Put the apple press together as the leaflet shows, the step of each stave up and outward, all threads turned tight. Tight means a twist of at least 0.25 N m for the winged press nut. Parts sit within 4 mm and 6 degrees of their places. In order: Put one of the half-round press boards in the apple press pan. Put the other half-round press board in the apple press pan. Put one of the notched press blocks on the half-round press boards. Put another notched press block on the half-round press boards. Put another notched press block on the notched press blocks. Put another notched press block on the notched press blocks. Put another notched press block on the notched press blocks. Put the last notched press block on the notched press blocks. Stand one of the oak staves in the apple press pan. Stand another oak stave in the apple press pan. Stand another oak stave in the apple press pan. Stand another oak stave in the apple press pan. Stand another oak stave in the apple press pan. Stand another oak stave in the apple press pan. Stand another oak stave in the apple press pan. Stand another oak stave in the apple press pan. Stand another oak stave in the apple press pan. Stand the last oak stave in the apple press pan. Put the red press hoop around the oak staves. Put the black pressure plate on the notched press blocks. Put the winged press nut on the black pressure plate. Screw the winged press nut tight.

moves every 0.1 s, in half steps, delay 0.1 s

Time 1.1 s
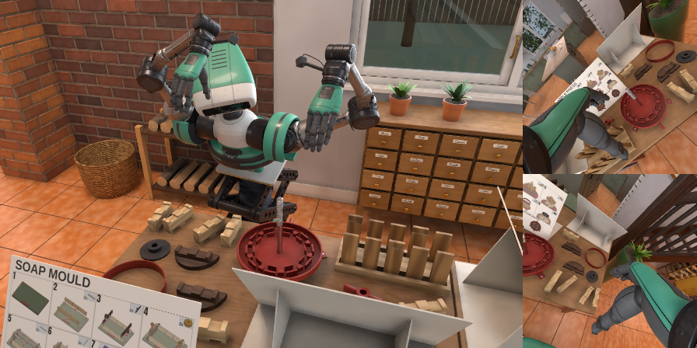C531 R449599527500600500454500411096t515488623i521606624m504606625r487607622l472604602e402596591 L533610488500600500545500590096t515512623i521394624m504394625r487393622l472396602e581620557

hold
R501494503 L501494503
R502482505e502486501 L502482505e504486502
R503466508497500501500e503470503 L504466506497500501500e507470503
R503452508e503456508 L504452506e509452509
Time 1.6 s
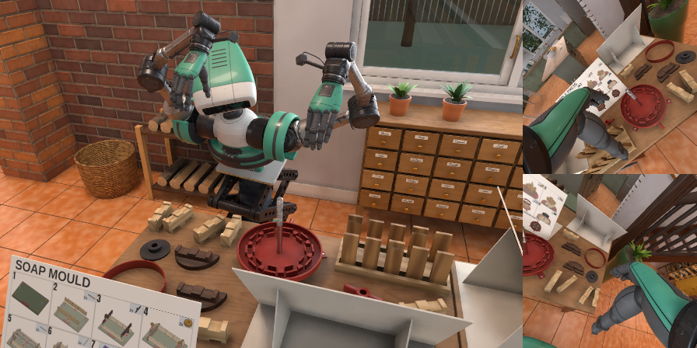C531 R449595527500600500454500411096t515488623i521606624m504606625r487607622l472604602e402593592 L534607488500600500545500590096t515512623i521394624m504394625r487393622l472396602e582617558

R504446506e507452508 L501446507e504442511
R501440503e514450508 L500440504e501434512
R500450500e509452509 L500448500e502440510
R498458499e505454509 L499456497e505446509
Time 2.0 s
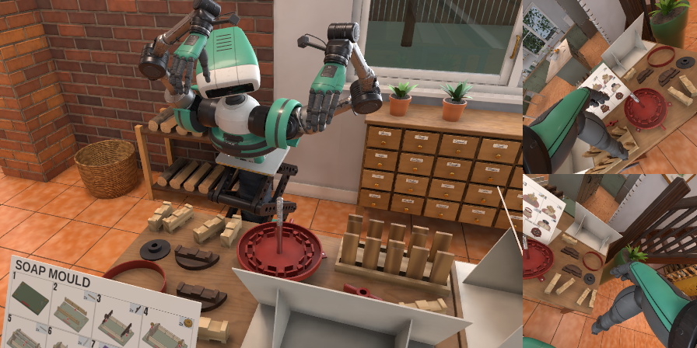C531 R450584529500600499454499411096t515488623i521606624m504606625r487607622l472604602e405583594 L534595489500600499545501590096t515512623i521394624m504394625r487393622l472396602e582604560

R499458497e504454511 L499460497e507448510
R500456500e504454511 L500458500e506446511
R500458500e505454509 L500458500e506446511
R500460500e503456508 L500458500e505448509
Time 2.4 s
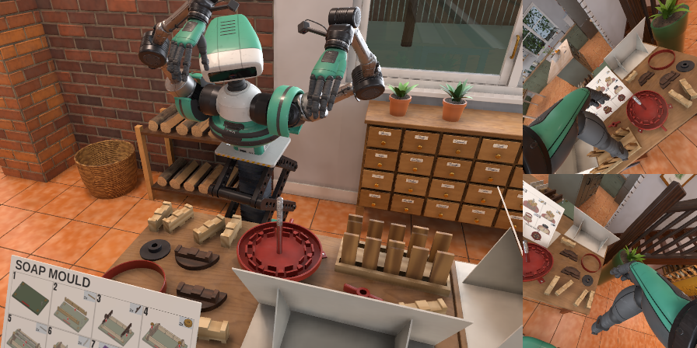C531 R450575529500600499454499411096t515488623i521606624m504606625r487607622l472604602e406573596 L534586489500600499545501590096t515512623i521394624m504394625r487393622l472396602e583593562

R499458497e505456509 L498458499e503448508
R499458497e505456509 L499458497e503448508
R499458497e506456507 L497458497e501446507
R497460497e504458506 L497460497500500500500e501446507
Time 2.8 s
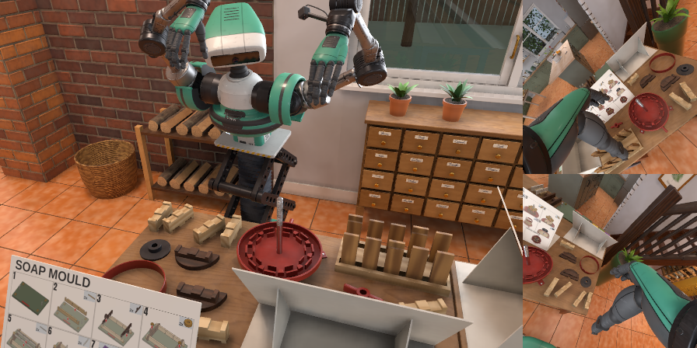C531 R449566528500600499454499411096t515488623i521606624m504606625r487607622l472604602e407564597 L534578488500600499545501589096t515512623i521394624m504394625r487393622l472396602e584582564

R497466497e502460505 L499464497e502450505
R497474497e498464505 L499474497e505460502
R497488497503500499500e497478501 L497486497500500500500e504476500
R497498497 L497498497e502492496
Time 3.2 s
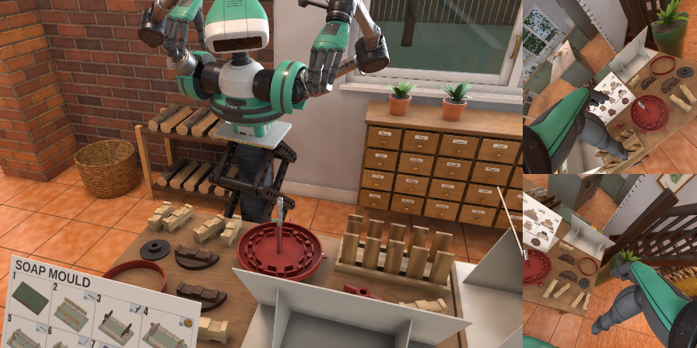C531 R449561527500600501454501411096t515488623i521606624m504606625r487607622l472604602e407557598 L534572488500600500545500589096t515512623i521394624m504394625r487393622l472396602e584573565

hold
hold
L502496501500500500500
L501496503
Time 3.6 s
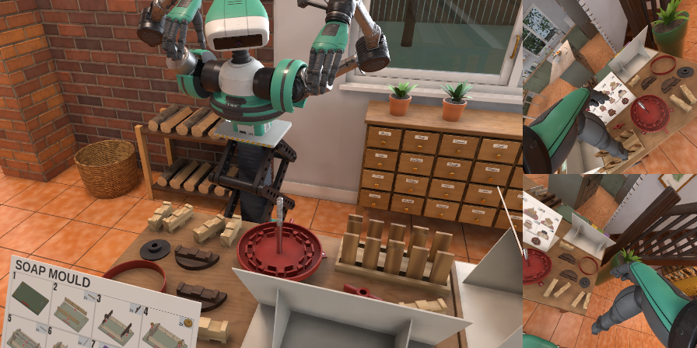C531 R449561527500600501454501411096t515488623i521606624m504606625r487607622l472604602e407557598 L533573487500600500545500589096t515512623i521394624m504394625r487393622l472396602e584574564

B502502503
B507506513
B514513528
B522520542
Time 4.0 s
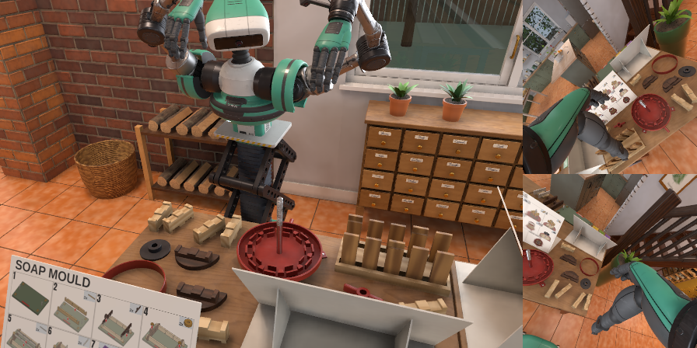C531 R453561524501600500458500409096t515488623i521606624m504606625r487607622l472604602e409557592 L539572487500600500541500591096t515512623i521394624m504394625r487393622l472396602e588574564

B528526554
B533531564
B536534571
B538536574
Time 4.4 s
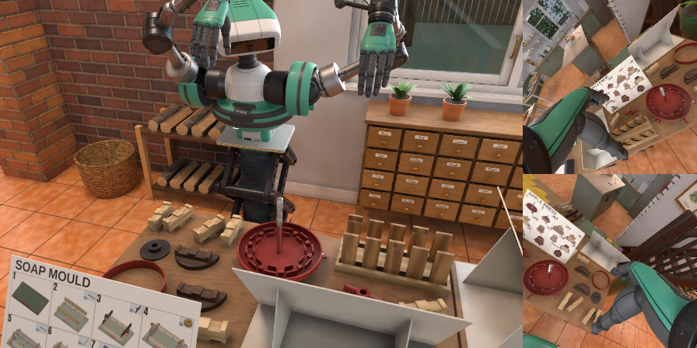C531 R478561501500600501474501403096t515488623i521606624m504606625r487607622l472604602e422557562 L569573480500600500525500597096t515512623i521394624m504394625r487393622l472396602e603574566

B537536573
B536535570
B532531564
B528526554
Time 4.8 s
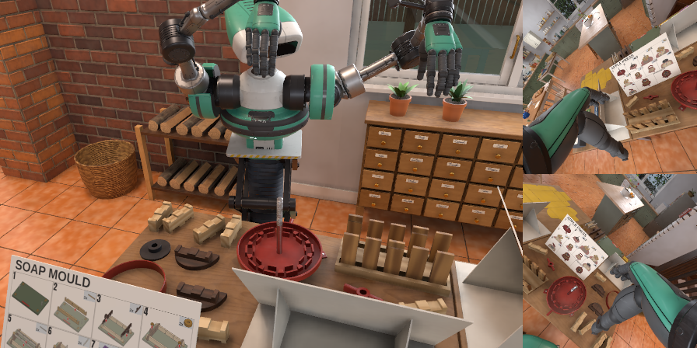C531 R511561483500600501494501400096t515488623i521606624m504606625r487607622l472604602e443557532 L604573481500600500505500600096t515512623i521394624m504394625r487393622l472396602e620574572

B521519541
B514512527
B506506512
hold
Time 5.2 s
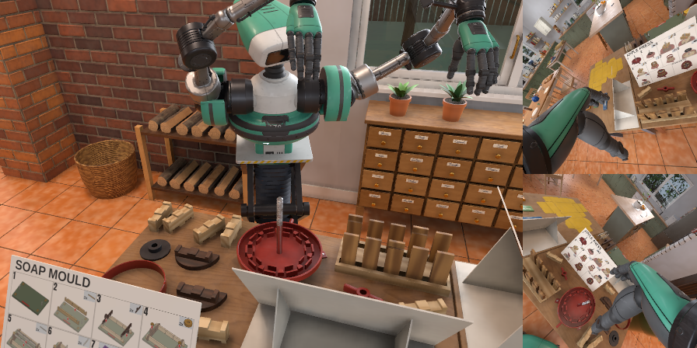C531 R526561478499600501502501400096t515488623i521606624m504606625r487607622l472604602e454557521 L619573484500600500497500600096t515512623i521394624m504394625r487393622l472396602e626574576

hold
hold
hold
R503500497
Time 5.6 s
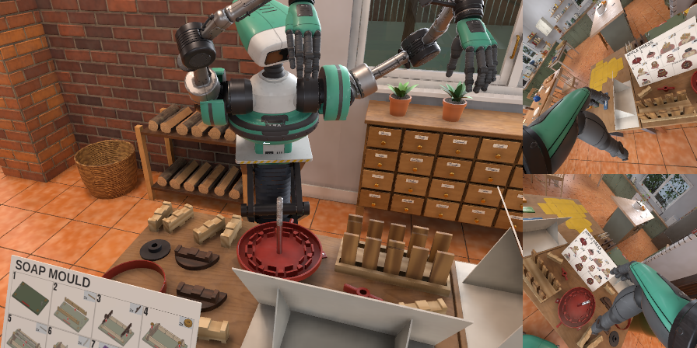C531 R525561478500600501502501400096t515488623i521606624m504606625r487607622l472604602e454557521 L618572484500600500497500600096t515512623i521394624m504394625r487393622l472396602e626574576

hold
hold
hold
hold
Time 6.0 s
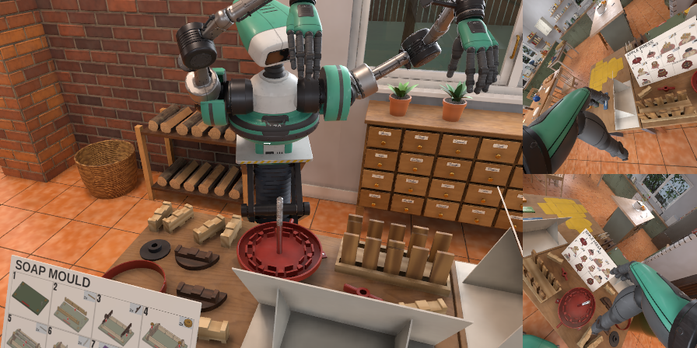C531 R525561478500600501502501400096t515488623i521606624m504606625r487607622l472604602e454557521 L618572484500600500497500600096t515512623i521394624m504394625r487393622l472396602e626574576

Ri501500500r500492501l500499501
Ri502500500m501500500r500462496l502480507
Rm502500500r502438471l505448498
Ri502500500m502500500r502449450l507439471
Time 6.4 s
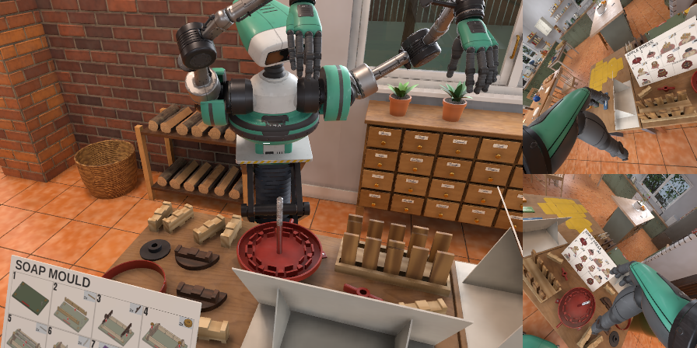C531 R525561478500600501502501400096t515488623i523605624m505606625r488551604l475563606e454557521 L618573484500600500497500600096t515512623i521394624m504394625r487393622l472396602e626574576

Rr503477452l505461452
Rl502488465
Rr500500492l500501484
R500500500r500500498l501500497 L500500500
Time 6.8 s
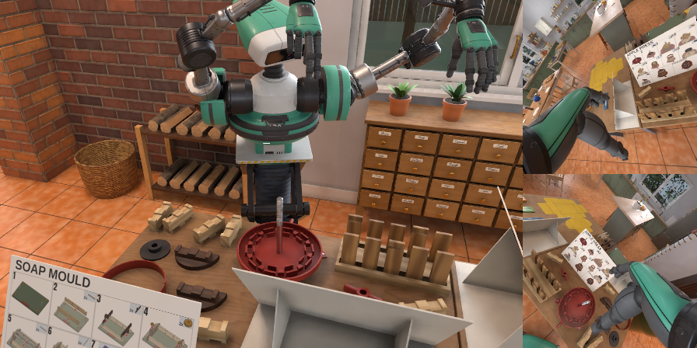C531 R525561478500600501502501400096t515488623i524605624m506606625r490540567l479538563e454557521 L618572484500600500497500600096t515512623i521394624m504394625r487393622l472396602e626574576

Rl501500498
R502502501501498498500l500500498
R507504503503496497500l500500499
R513508506506492496500l500501499e497500501
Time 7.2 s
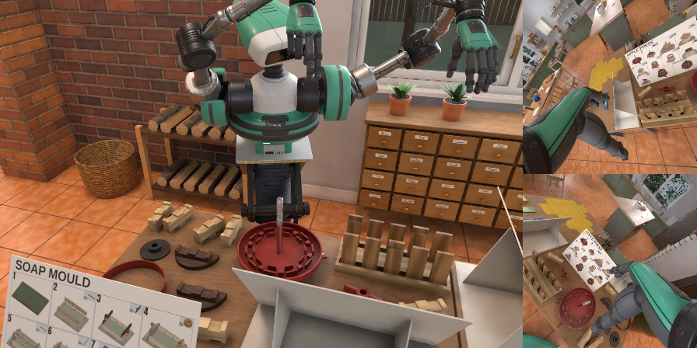C531 R526561479501600502504502400096t515488623i524605624m506606625r490540566l479538560e454557520 L618573484500600500497500600096t515512623i521394624m504394625r487393622l472396602e626574576

R517514510510488493500e494500499
R522516514511484490500e490502498
R527520517515482487500e489504495
R532522521516480483500e489504495
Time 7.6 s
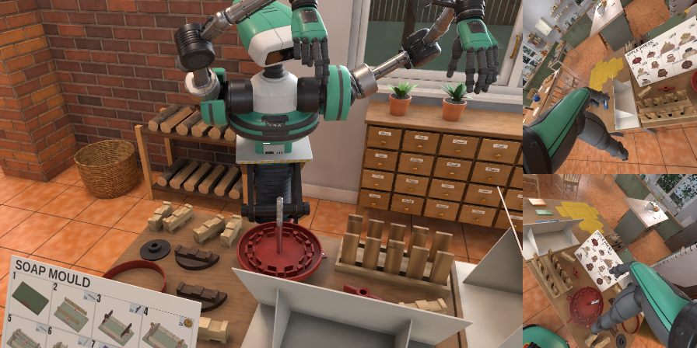C531 R530565482506599510514509401096t515488623i524605624m506606625r490540566l479539560e452558520 L618573484500600500497500600096t515512623i521394624m504394625r487393622l472396602e626574576

R538522528520478480500e487506494
R541520536523476478500e485508493
R543518541527474475500e484506493
R543514546531476470500e481508494
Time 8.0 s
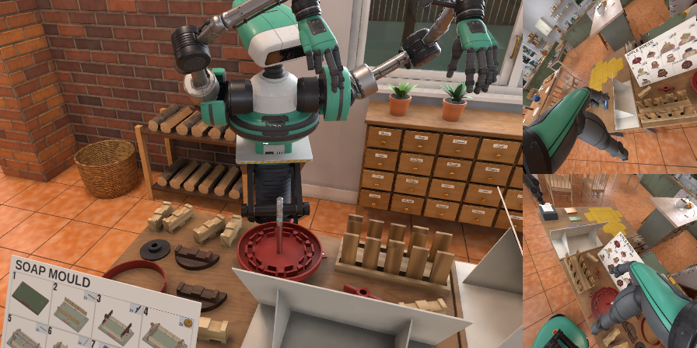C531 R539569489518594528533521408096t515488623i524605624m506606625r490540566l479539560e450559519 L618573484500600500497500600096t515512623i521394624m504394625r487393622l472396602e626574576

R543508550533476467500e479510493
R544500553537478462500e479510493
R543488555543482458500e477510492
R542480552547486455500e476512491
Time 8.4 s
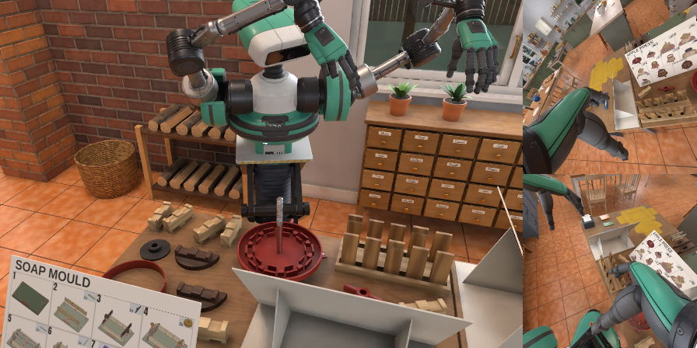C531 R550568502536573558555533423096t515488623i524605624m506606625r490540566l479539560e446561518 L618573484500600500497500600096t515512623i521394624m504394625r487393622l472396602e626574576

R538468548550490453500e474514490
R532456536553496452500e473514492
R526444521558502450500e473516492
R521436503563510449500e473516492
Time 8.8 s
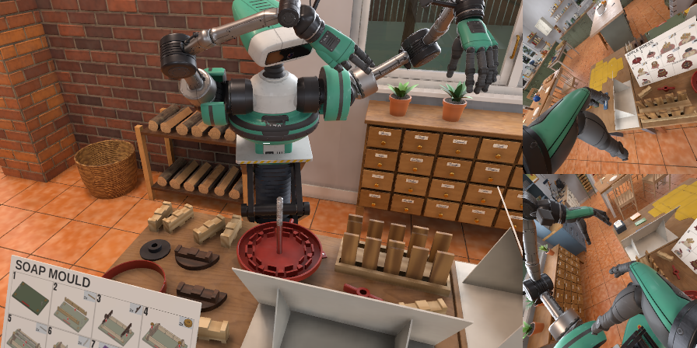C531 R557559510552538577568537437096t515488623i524605624m506606625r490540566l479539560e441563516 L618573484500600500497500600096t515512623i521394624m504394625r487393622l472396602e626574576

R514434480566516451500e470518493
R506434457569524454500e470518493
R498444431572532458500e470518493
R489458407575538461500e467518496
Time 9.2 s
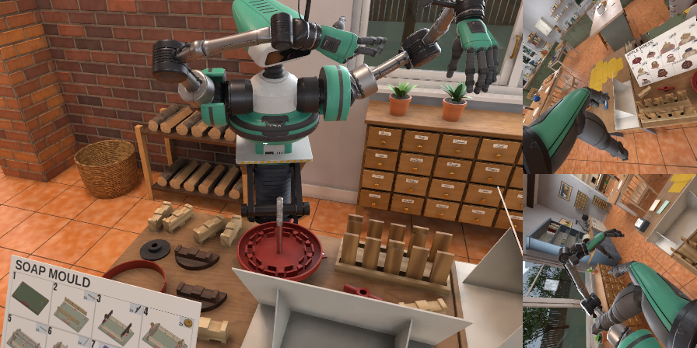C531 R560544502567481572571543444096t515488623i524605624m506606625r490540566l479539560e435567515 L618572484500600500497500600096t515512623i521394624m504394625r487393622l472396602e626574576

R481480386578544468500e469518497
R477506373586546475500e470518498
R474538369593548485500e474516499
R472574378599550495500e475512502
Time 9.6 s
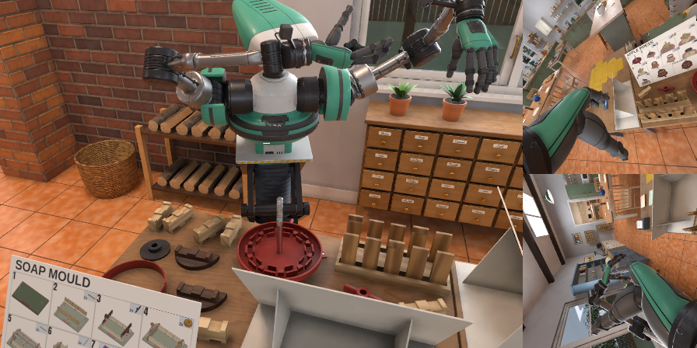C531 R556543475576439523564561454096t515488623i524605624m506606625r490540566l479539560e429570514 L618573484500600500497500600096t515512623i521394624m504394625r487393622l472396602e626574576

R467612393607550502500
R461644412611550507500e480506504
R453672439611548511500e483506503
R441694465610548519500e483506503
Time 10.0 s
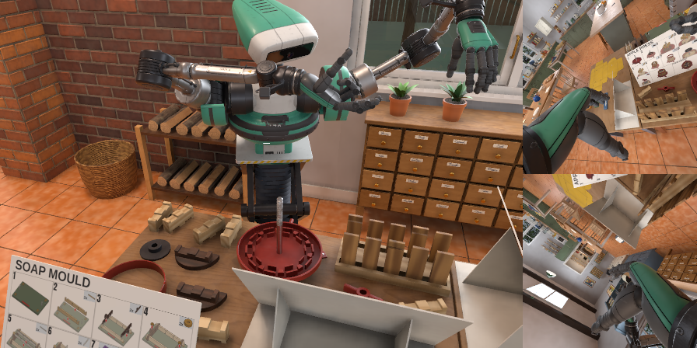C531 R547572453573453450550586492096t515488623i524605624m506606625r490540566l479539560e425572515 L618573484500600500497500600096t515512623i521394624m504394625r487393622l472396602e626574576

R424702489607552527500e484502506
R400702507603554534500e482506505
R379686520595554539500e480510506
R367660527587550542500e478512505
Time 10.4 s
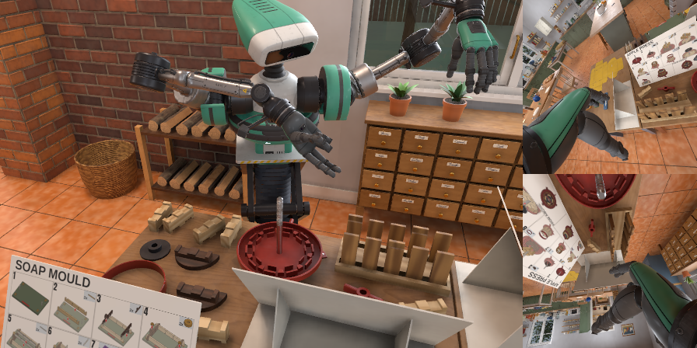C531 R527615453549518415538584539096t515488623i524605624m506606625r490540566l479539560e420574516 L618573484500600500497500600096t515512623i521394624m504394625r487393622l472396602e626574576

R363634535578544542500e479516503
R368606543571536541500e479514503
R376586556569530538500e479518502
R388564563566526534500e481516502
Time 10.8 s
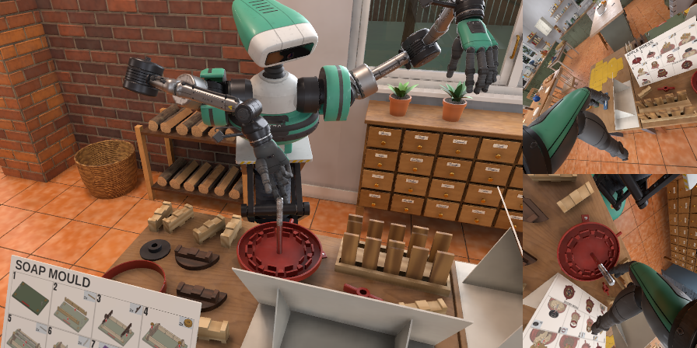C531 R498641463515569430531564570096t515488623i524605624m506606625r490540566l479539560e415577517 L618572484500600500497500600096t515512623i521394624m504394625r487393622l472396602e626574576

R399550568562520533500e483514503
R411534569557514528500e486514502
R423520568554512522500e482514505
R433510564550510521500e488512503
